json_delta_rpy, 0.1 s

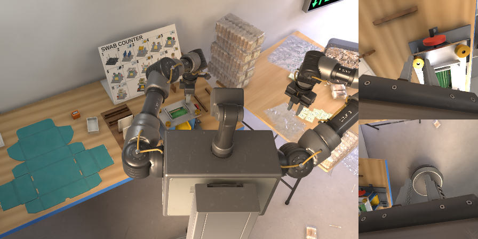R 410 -370 311, 0 0 -100, -70 -71 0, 29. L 639 48 126, 0 0 -100, -100 3 0, 22. Base. Camera -680 213 1557, 64 -6 -77, -4 -100 5

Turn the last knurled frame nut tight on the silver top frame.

{"left": {"position": {"x": 0.0, "y": 0.0, "z": 1.0}, "rotation": {"roll": 0.0, "pitch": 0.0, "yaw": 10.4}, "grip": 0.34}}
